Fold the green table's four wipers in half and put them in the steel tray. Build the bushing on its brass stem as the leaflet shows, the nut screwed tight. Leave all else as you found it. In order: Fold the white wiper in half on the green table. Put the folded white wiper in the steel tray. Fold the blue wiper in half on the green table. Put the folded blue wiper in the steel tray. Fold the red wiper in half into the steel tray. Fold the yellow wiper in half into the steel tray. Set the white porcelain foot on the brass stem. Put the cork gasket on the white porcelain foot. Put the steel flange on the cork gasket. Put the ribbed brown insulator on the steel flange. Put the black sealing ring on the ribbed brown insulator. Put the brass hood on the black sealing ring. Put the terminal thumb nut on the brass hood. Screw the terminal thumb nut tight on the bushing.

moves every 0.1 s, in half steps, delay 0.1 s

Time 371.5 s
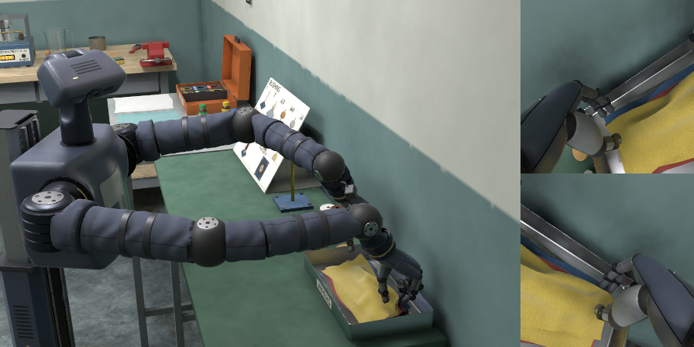C522 R570691560491600502597508523025t515527624i523567625m506567625r490540566l479539560e474642532 L559685605488599491404486477033t515478625i524429626m506429626r490460566l478461559e490627668

R502484499
R500480497502500499500
R500480497500500497500
R500478497500500497500
R499480498500500497500e497484485
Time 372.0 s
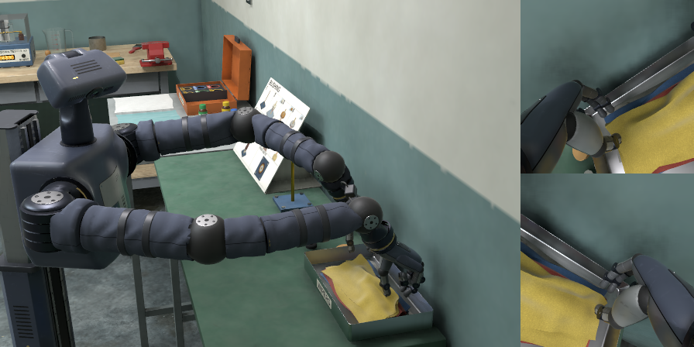C522 R571687559492600503597507523025t515527624i523567625m506567625r490540566l479539560e474640532 L559685605488599491404486477033t515478625i524429626m506429626r490460566l478461559e490627668

R498482497500500497500
R498484494500500497500
R499486496
R499490498502500499500
hold
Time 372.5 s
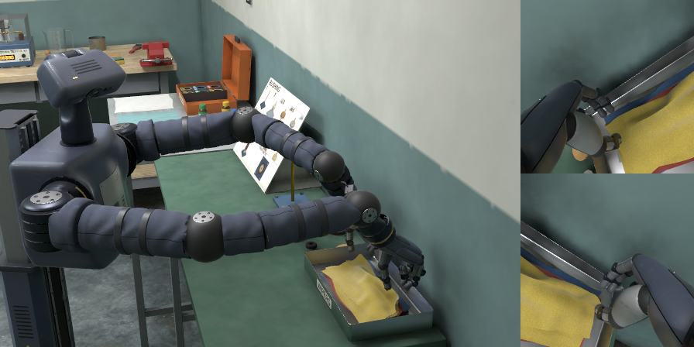C522 R571682558495600503597504523025t515527624i523567625m506567625r490540566l479539560e473637529 L559685605488599491404486477033t515478625i524429626m506429626r490460566l478461559e490627668

R500498500
hold
hold
R490506500497500502500 L496486501502500499500
R480514500496500505500 L493470500500502497500
R473522497496500508500 L487458502501506494500
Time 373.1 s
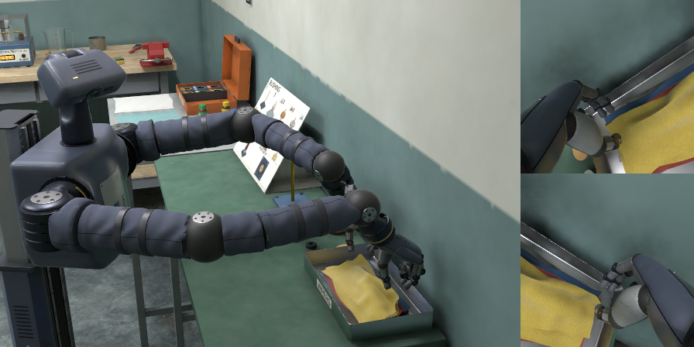C522 R570682558494600503597505523025t515527624i523567625m506567625r490540566l479539560e473637528 L558684605488599492404487477033t516478625i524429626m506429626r490460566l478461559e490627668

R474524499497500510500 L476452505501508494500
R480524500497500510500 L461450511501510494500e489464540
R487520499499500508500 L450452519501512494500e484460550
R496514501 L441460525502512496500
R500510500 L438470530502512496500
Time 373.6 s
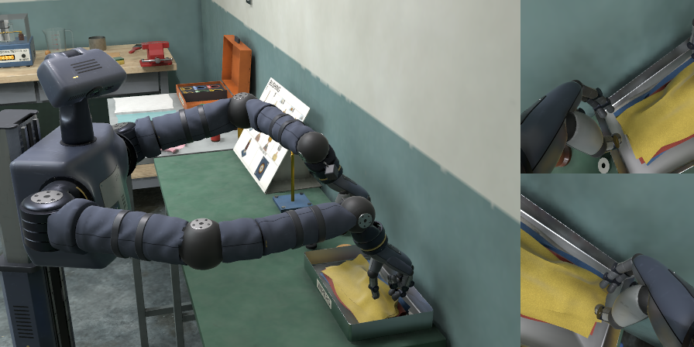C522 R565688558487599500597512523025t515527624i523567625m506567625r490540566l479539560e472639525 L552673607493599493402492484033t516478625i524429626m506429626r490460566l478461559e488619677

R503508500 L438476534500512497500
R504508502 L440480540500510497500
R505508504 L440484543500510497500
R506506501 L438488544500510500500
R506504501 L440490543500510500500e465490562
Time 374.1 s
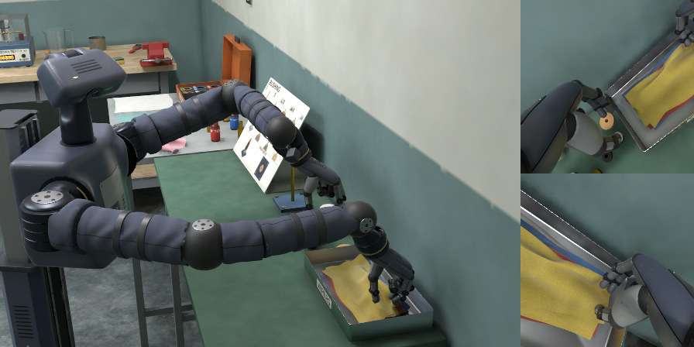C522 R565691558486599501596513523025t515527624i523567625m506567625r490540566l479539560e473640527 L534666617497600495400497495033t516478625i524429626m506429626r490460566l478461559e481615695

R506504501 L440492543500510497500
R506506501 L440494543500510497500
R506506501 L440496543500510497500
R504506502 L440498543500510500500
R503506500 L440498543500508500500
